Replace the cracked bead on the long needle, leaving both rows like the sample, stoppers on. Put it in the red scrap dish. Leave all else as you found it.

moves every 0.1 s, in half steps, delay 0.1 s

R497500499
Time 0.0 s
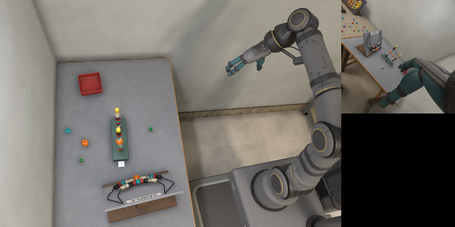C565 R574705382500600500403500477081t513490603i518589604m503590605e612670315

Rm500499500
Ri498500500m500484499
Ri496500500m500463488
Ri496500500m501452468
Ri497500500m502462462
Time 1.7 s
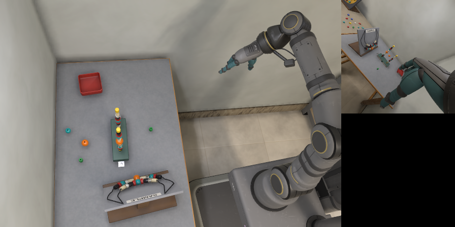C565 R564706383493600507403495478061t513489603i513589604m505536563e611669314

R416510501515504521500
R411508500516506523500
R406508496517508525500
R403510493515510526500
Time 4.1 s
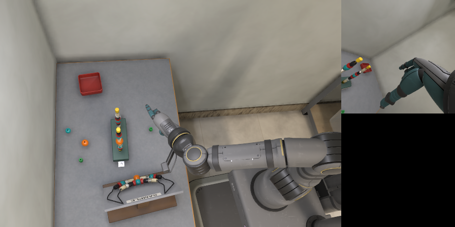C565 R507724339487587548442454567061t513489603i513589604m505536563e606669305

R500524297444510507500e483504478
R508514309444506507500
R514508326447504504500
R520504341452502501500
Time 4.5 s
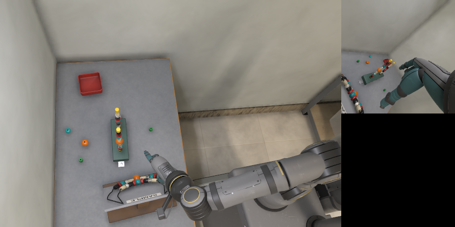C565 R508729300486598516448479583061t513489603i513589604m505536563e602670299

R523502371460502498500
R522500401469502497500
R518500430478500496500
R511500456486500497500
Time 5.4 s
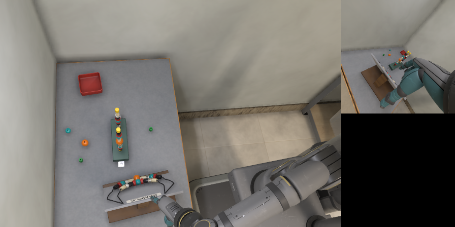C565 R513730276488599493449500586061t513489603i513589604m505536563e602670297

hold
R498500504
hold
hold
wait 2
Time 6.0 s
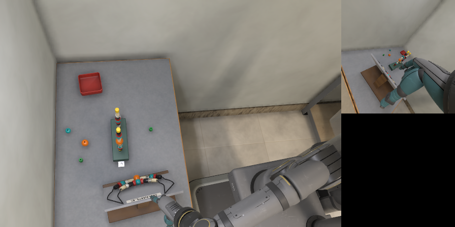C565 R513730276488599493449500586061t513489603i513589604m505536563e602670297

B500497500
B499490500
B498478500
B497466500
B497454500
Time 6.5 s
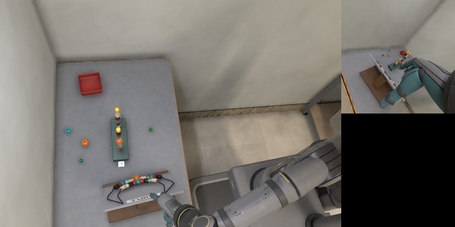C565 R513730279488599493449499586061t513489603i513589604m505536563e601670301

B496445500
B495437500
B494432500
B494429501
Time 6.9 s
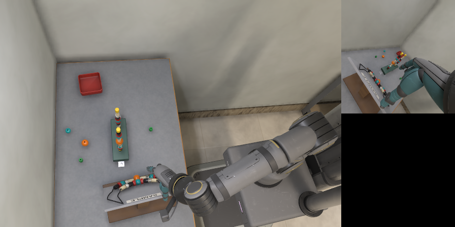C565 R509730304488599493449500586061t513489603i513589604m505536563e597670328

B494428501
B495429500
B495432500
B495438500
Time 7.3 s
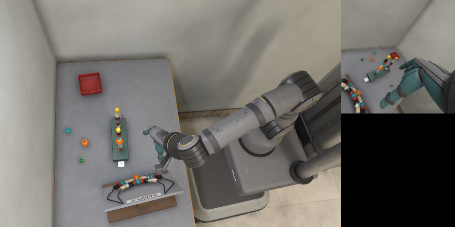C565 R505730332488599493449500586061t513489603i513589604m505536563e593670356

B495446500
B496455500
B498466500
B499478500
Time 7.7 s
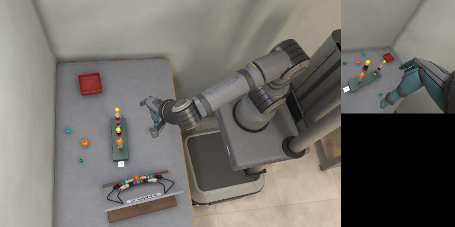C565 R502730351488599493449500586061t513489603i513589604m505536563e590670371

hold
hold
hold
hold
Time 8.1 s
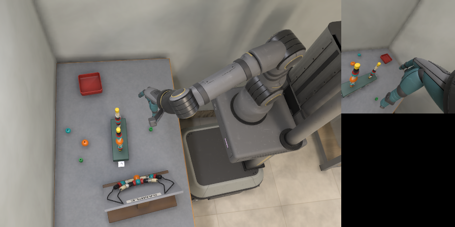C565 R501730356488599493449500586061t513489603i513589604m505536563e589670377

hold
E502501
E518506
E548517
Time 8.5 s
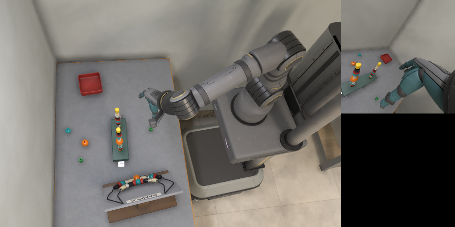C565 R501730356488599493449500586061t513489603i513589604m505536563e589670377

E584529
E613539
E627544
E621542
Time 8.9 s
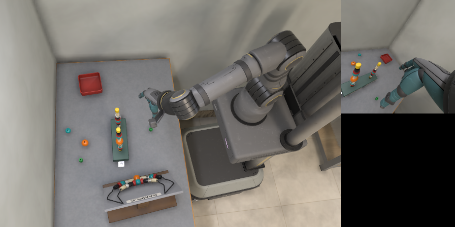C565 R501730356488599493449500586061t513489603i513589604m505536563e589670377

E596533
hold
hold
hold
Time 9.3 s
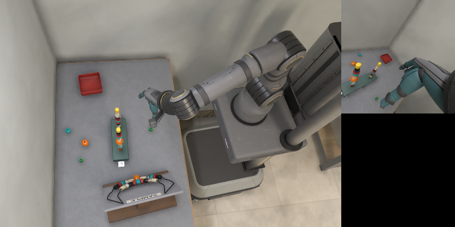C565 R501730356488599493449500586061t513489603i513589604m505536563e589670377

hold
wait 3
R498500500t500504501i499497501
R494502499t500509501i499491501
R491504495t500511501i500489501
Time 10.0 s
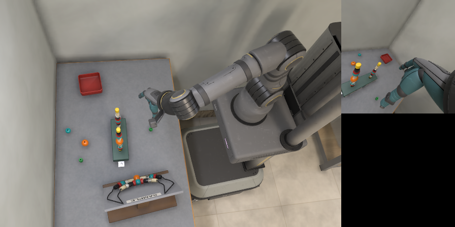C565 R501730356488599493449500586060t513490603i513588604m505536563e589670377

R485506494t500513500i500488500
R479508489t500512500i500488500
R475510487t500512500i500487500
R470514484t500514500i500487500
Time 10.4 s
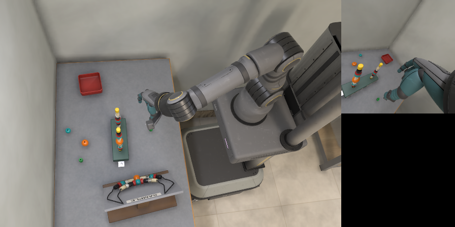C565 R498731354488599493449500586036t513506604i513572605m505536563e586671375

R464516481t500512500i500488500
R458518479t500509500i500495500
R457520476t500501500i500496500
R457520474t500502500i500498500
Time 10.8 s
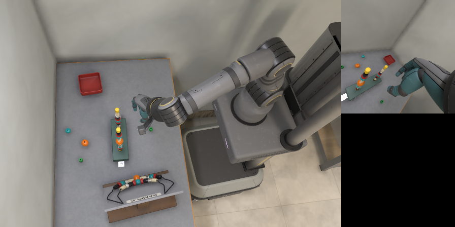C565 R492734351488599493449500586017t513518605i513560605m505536563e579674371

R457520476t500504499i500493499m500500499
R461522477t502521494i503479493m500500498
R464522481t500503500i500497500m500501500
R470524484t499497501i499505501
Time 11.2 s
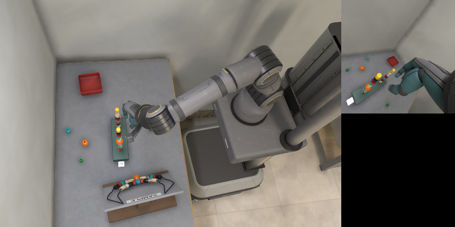C565 R485737347488599493449500586009t513523604i513553604m505536562e574677367

R474522487
R479522489
R483520492t500498500
R487520494
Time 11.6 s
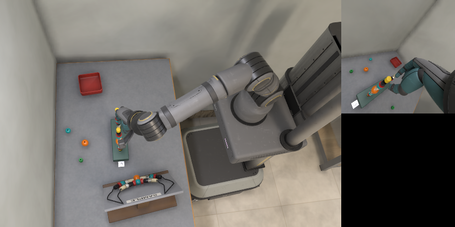C565 R481741344488599493449500586013t512521605i513557605m505537562e569681365

R489516494
R490512497
R494508497
hold
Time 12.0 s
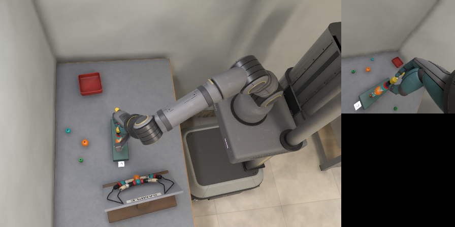C565 R478745343488599493449500586014t512521604i513558605m505537562e566683363

hold
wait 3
Rt500505500i500496500
hold
R499500504i500496500
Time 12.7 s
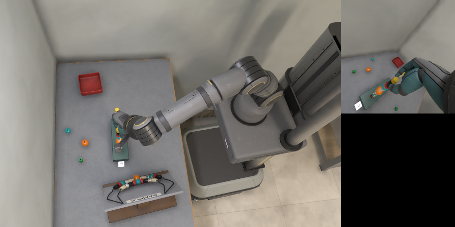C565 R478745342488599493449500586010t512524604i513555605m505537562e566683363

Rt500504500i500496500
Rt500503500i500496500
Rt500503500i500496500
Rt500499500i500495500
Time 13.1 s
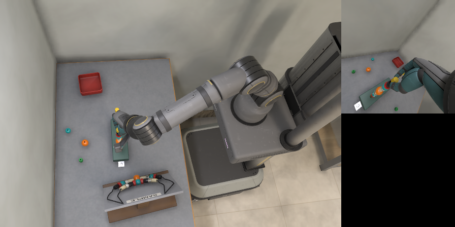C565 R478745343488599493449500586005t513527604i513551605m505537562e566683363

Ri500495500
Rt501505499i501495499
Rt502516495i503486494m500499498
Rt503525490i505478488m500500497
Rt503526489i505476487
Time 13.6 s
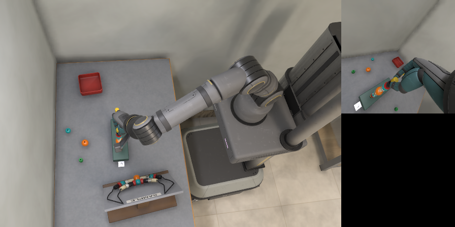C565 R478745343488599493449500586002t513528604i514548605m505537561e566683363

R500498500m500500497
Rm500500497
hold
Rm500500497
hold
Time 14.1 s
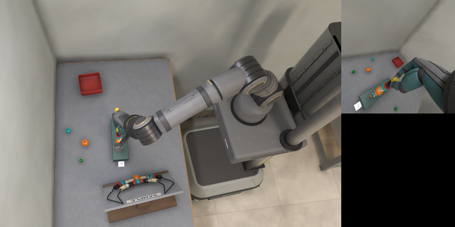C565 R478745343488599493449500586001t513529604i513548605m505537556e566683363

hold
R500494500m500500498
R500490500
R500486500
R500482500m500500498
R500480500
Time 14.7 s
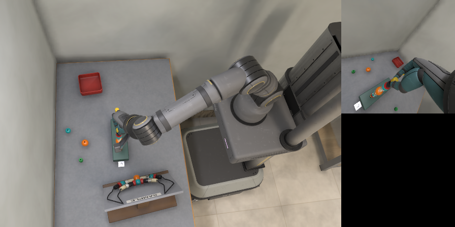C565 R478744343488599493449500586001t512529604i513548605m506537554e566683363

R502478500
R502488502
hold
hold
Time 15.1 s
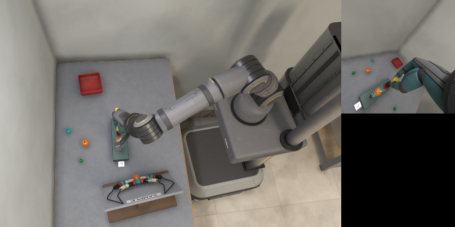C565 R478741343488599493449500586001t512529604i513548605m506537553e567682364

hold
R500490502t504523490i504479490m500501500
R502478502t503520492i503483492
R513470506500502500500t503517494i503485494
R529476510500504500500t503515495i501487495
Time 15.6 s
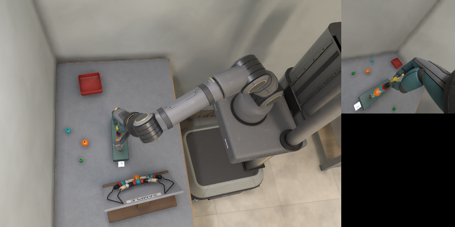C565 R479739343488599493449500586001t511530604i518548605m506538553e568682364

R553496515500508500500t505513496i498488495
R570520517500512500500t506512496i499488495
R570554517500516500500t505512496i500489496
R555582513500518498500i501490496
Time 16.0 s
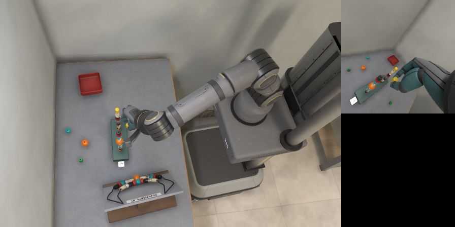C565 R489741345487599494454500589002t514529604i514549605m506538553e575677367

R533606508500518498500t502512496
R516618504498518498500t501511496
R510622503498518500500i502490497e466532463
R506624503500518500500
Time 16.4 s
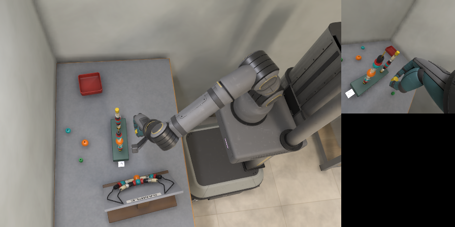C565 R494761346487599495464500593002t514529604i513549605m506538553e571680364

R506622503500518500500
R506622503500516500500t500509497i501489496
R506616503500514500500
R504608501500510500500
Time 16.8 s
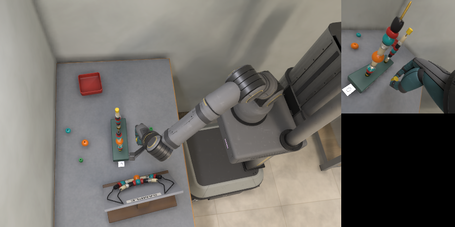C565 R495780347487599496473500596002t514529604i513550606m506538553e566686358

R502592500
R500576500
R500556502
R500538502
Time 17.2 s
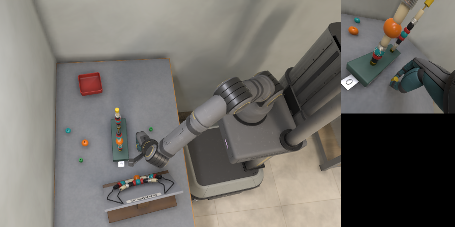C565 R495797346487599497477500597002t514529604i513549605m506538553e558696352

R500520502
hold
hold
Rt499507498i501493498
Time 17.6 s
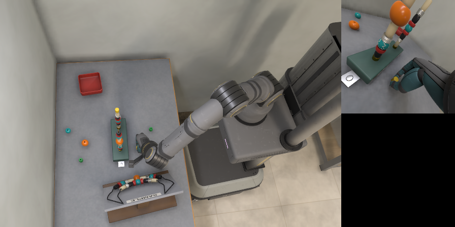C565 R495799347486599497476500597002t514529604i513549605m506538553e558698352

R500502500t500503499i501498499
Rt500499500i500501500
Rt501499500i500501500
Rt500498500i499502500
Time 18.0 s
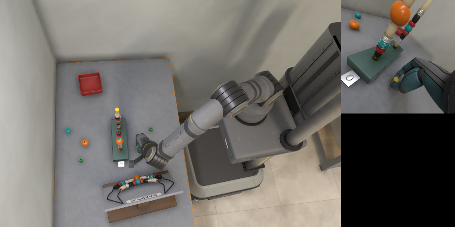C565 R495799346486599497476500597004t514528604i513550605m506538553e558698352

R500500502t500497500i499503500
R500492502t500494500i499508500m500500501
R500478502t500491500i500510500m500501503
R498450502i500508500m500499504
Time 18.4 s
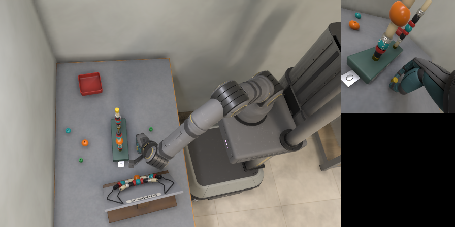C565 R495798346486599497476500597012t514522604i513556605m506538554e558697352

R498426502500500502500t499497500i500503500m500498507e526460515
R496408499496500514500e542446518
R496402499493500525500m500500504e554440517
R494402501491500535500m500500503
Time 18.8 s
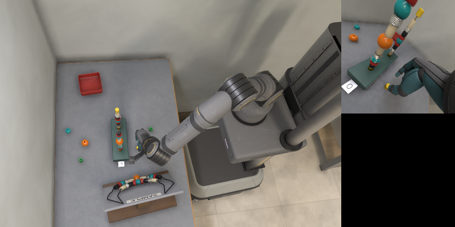C565 R495786346482598496476500597016t513519604i513560605m506536560e562691354

R492402501491500539500
R492404501491502541500
R492404499491502541500
R492404499491500541500
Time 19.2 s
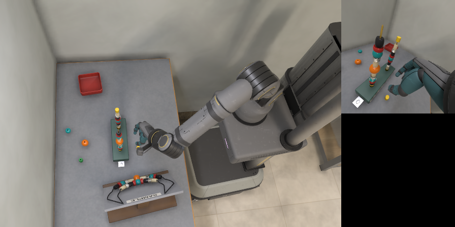C565 R493769346460591490477500597016t513519604i513560605m506536562e572681359

R488406498491500539500
R478422497491500537500
R467442494492500531500
R453472490495500520500
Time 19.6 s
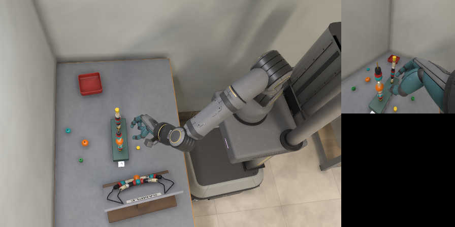C565 R490753345440578485477500597016t513519604i513560605m506536562e580675364

R447494489
R451508490
R463510493
R478506497
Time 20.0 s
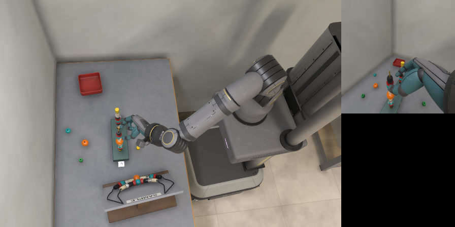C565 R481752343435575484477500597016t513519604i513560605m506536562e577677361

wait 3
R500500500
hold
hold
R500500498
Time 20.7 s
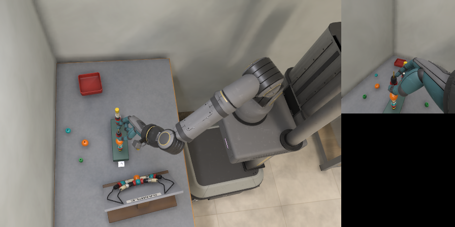C565 R480752343435574484477500597016t513519604i513560605m506536562e575679360

hold
hold
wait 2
R498498502t500504500i500496500
hold
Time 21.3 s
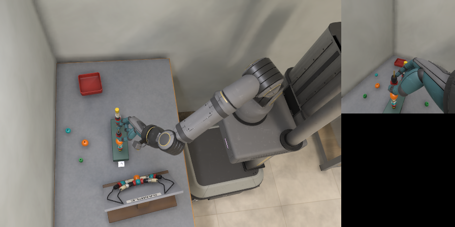C565 R480752342435574484476500597016t513519604i513560605m506536562e575679360

Ri500495500
Rt500503500i500495500
Rt500503500i500495500
Ri500495500
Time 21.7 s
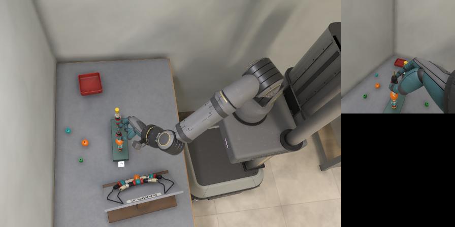C565 R479752342435574484477500597008t513524604i513553605m506536562e575679360

Rt500503500i500499500
Rt500503501
Rt500503500
Rt500504500
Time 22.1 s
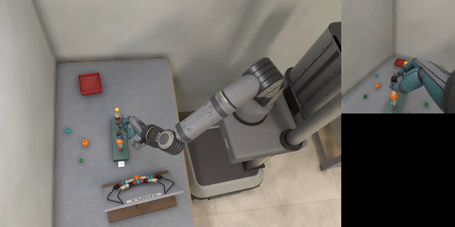C565 R479752342435574484477500597006t513527605i513553606m506536562e575679360

Rt500501500i500498500
Rt500505498i501494498m500500499
Rt501509497i502489497m500500497
Rt501511496i502488496
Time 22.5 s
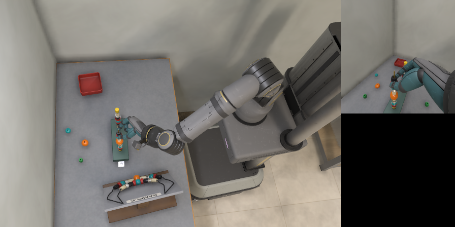C565 R479752342435574484477500597004t513528604i513552605m506536562e575679360

R498492502m500500497
R500480502m500500497
R500456502
R499432504m500500497
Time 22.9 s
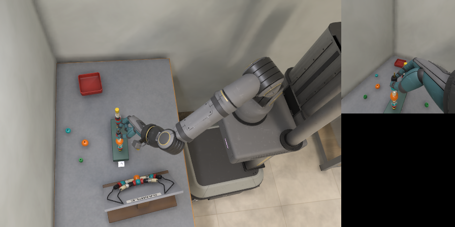C565 R479750342435574484476500597003t513529604i513551605m506537558e576679360

R497416506
R496416512
R496438528m500500497
R497470552
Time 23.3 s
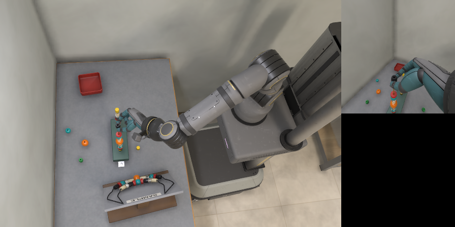C565 R479735344435574484476500597003t513529604i513551605m506537556e580675366

R498508580
R501538603
R506566608m500501499
R511586600
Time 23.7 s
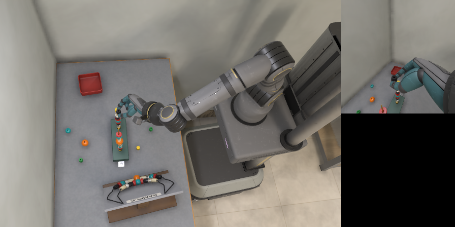C565 R479738357435574484476500597003t513529604i513551605m506537554e582673370

R513600590
R510608582
R504610579e459522477
R498612578
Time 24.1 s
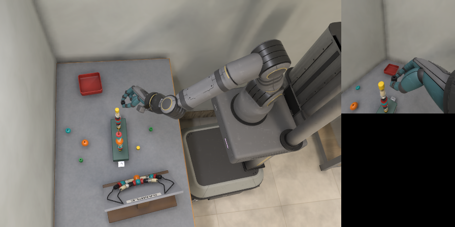C565 R481758375435574484476500597003t513529604i513551605m506538553e578674370

R490612575
R484612575
R481612568
R480612560
